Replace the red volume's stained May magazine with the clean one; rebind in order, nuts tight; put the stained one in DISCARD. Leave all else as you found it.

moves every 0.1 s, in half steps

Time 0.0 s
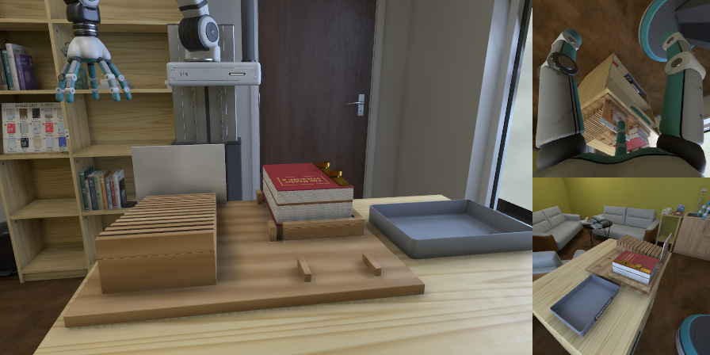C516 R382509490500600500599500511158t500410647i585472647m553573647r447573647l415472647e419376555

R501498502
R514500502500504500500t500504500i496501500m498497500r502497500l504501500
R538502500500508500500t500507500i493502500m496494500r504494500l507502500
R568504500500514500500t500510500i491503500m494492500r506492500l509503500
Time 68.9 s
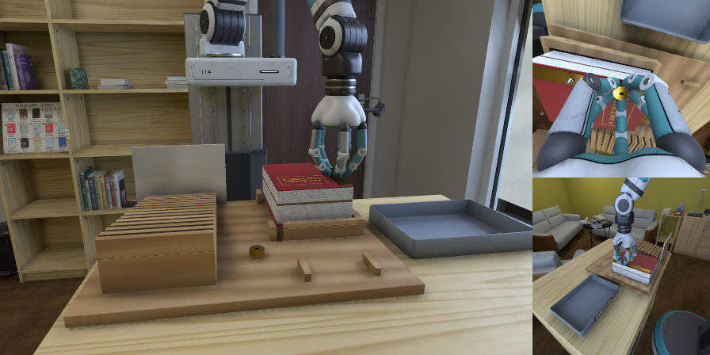C516 R535544423500600500445500417021t500482647i517494646m511515646r489515646l483495646e501401478

R498496501500394500500
R498496501499394498500
R498496501499396498500
R498496501500396500500t500512493m492486491
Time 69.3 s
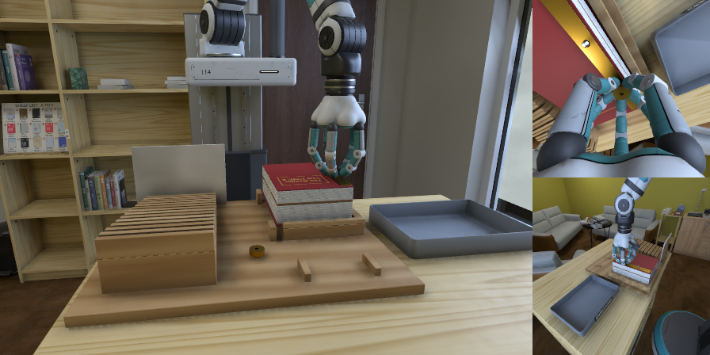C516 R535544423500600500530500405021t500482647i517494646m511515646r489515646l483495646e501401478

R498496501498394501500
R498496501500394500500
R498496501500396500500
R498496501499396498500
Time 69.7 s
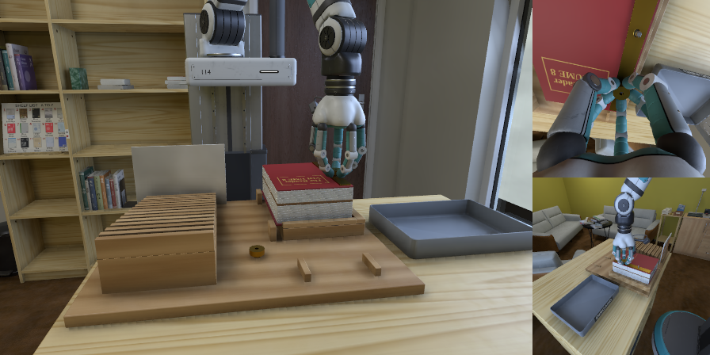C516 R535544423500600500589500455021t500482646i517494646m511515646r489515646l483495646e501401478

R499496503499394498500
R499496503500394500500
R499496503500396500500
R499496503500396500500
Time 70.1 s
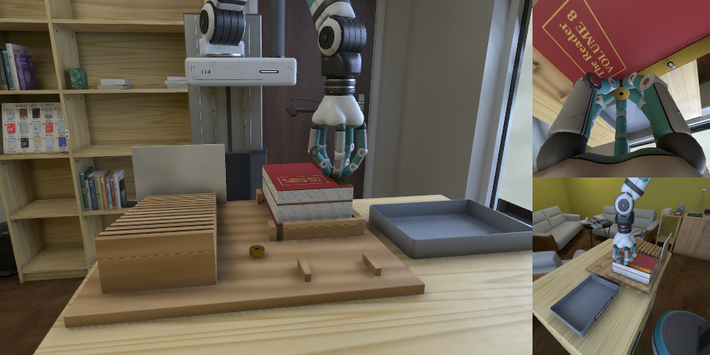C516 R535544423500600500595500532021t500482646i517494646m511515646r489515646l483495646e501401478

R499496503500394500500
R499496503500394500500
R499496503499396498500i484508490r510487491l516504491
R499496503499396498500
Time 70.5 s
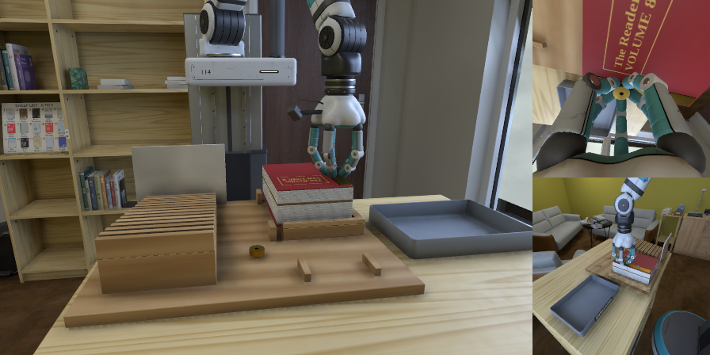C516 R535544423500600500543500590021t500482646i517494647m511515646r489516646l483495646e501401478

R497496503500394500500t500509496i489506494m494491494r507491494l512503494
R497496503500394500500t500502499i497501499m498497499r502497499l503501499
R497496503500410500500t500499500i500499500m501500500r499500500l499500500
R497498503500484500500i500499500m501500500
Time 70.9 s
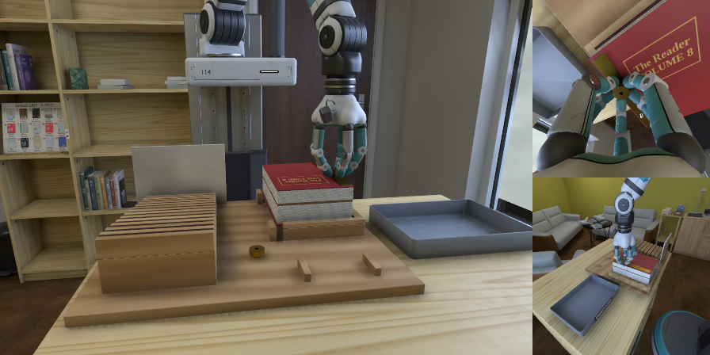C516 R535544423500600500479500598023t500481647i518493647m511515646r488516647l482494647e501401478

R499498503500562500500t500500499i501500499m501500499r500501499
R498498501499598498500t500500499m500501499l500500499
R496498502499606498500t500497499i503501499m501503499r498503500l497499499
R496498502500606500500t500496500i503500500m502504500l496498500
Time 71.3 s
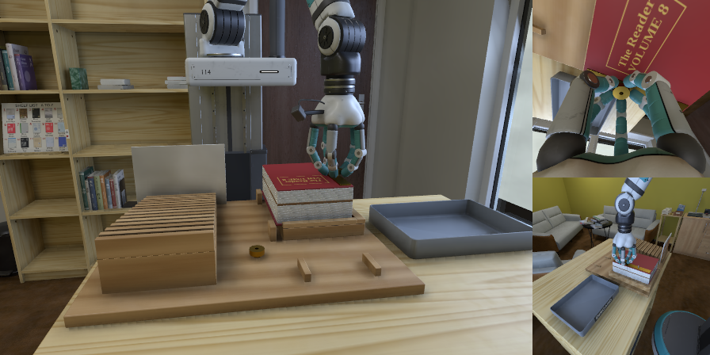C516 R535544423501600500539500592026t500479646i520493646m513517646r488517646l480495646e501401478

R499498503500604500500t500496500r499501500l497498500
R499498503500604500500m501501500r500501500
R496498502500606500500i501500500m500500501
R496498502500606500500r499501500
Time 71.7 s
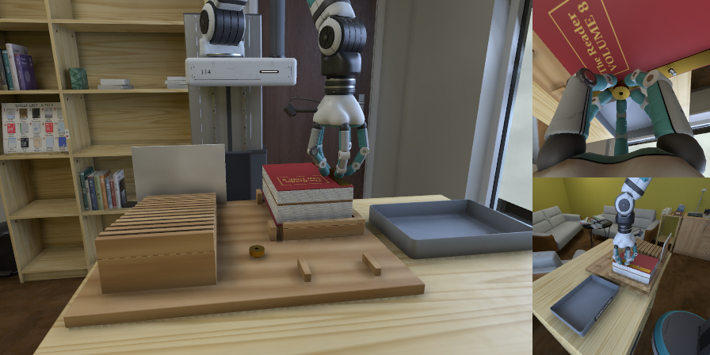C516 R535544423500600500596500527032t500476646i522492647m515519646r487519646l477493646e501401478

R498498501500606500500
R498496501500604500500
R498496501500604500500
R499498503500606500500
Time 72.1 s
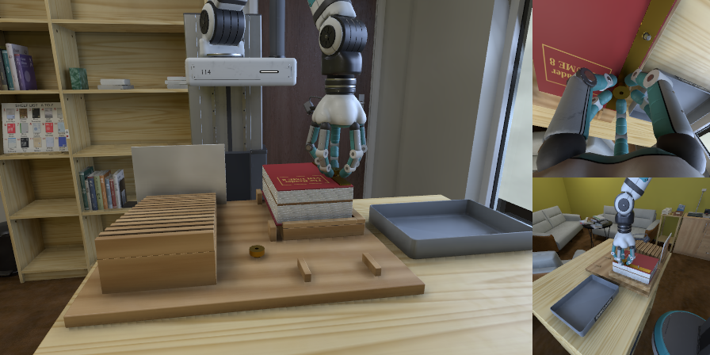C516 R535544423499600500587500450032t500476646i522492647m515519647r486520646l477493646e501401478

R499498503500606500500
R496498502499604498500
R496498502499604498500
R496498502500606500500
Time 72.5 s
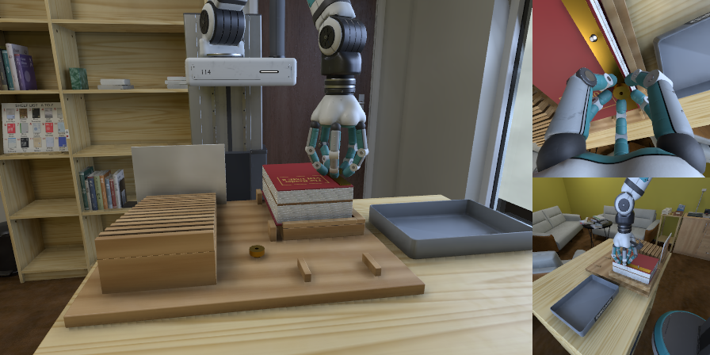C516 R535544423500600500525500403032t500476646i522492647m515519647r486520646l477493646e501401478

R498498501500606500500
R499498503500604500500
R499498503500604500500
R498498501500606500500
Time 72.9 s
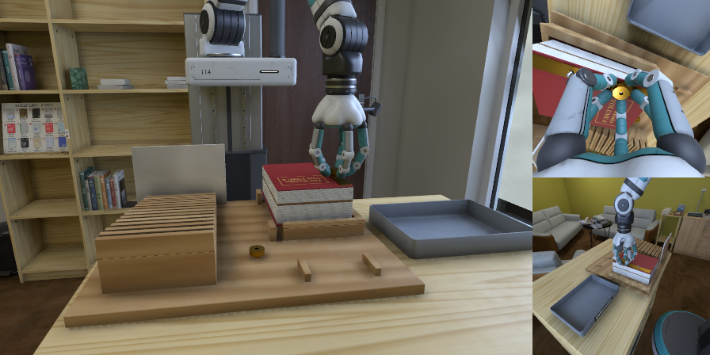C516 R535544423499600500448500414032t500476646i522492647m515519647r486520646l477493646e502401478

R496498502500606500500
R496498502500606500500
R497498503499604498500
R497498503499604498500
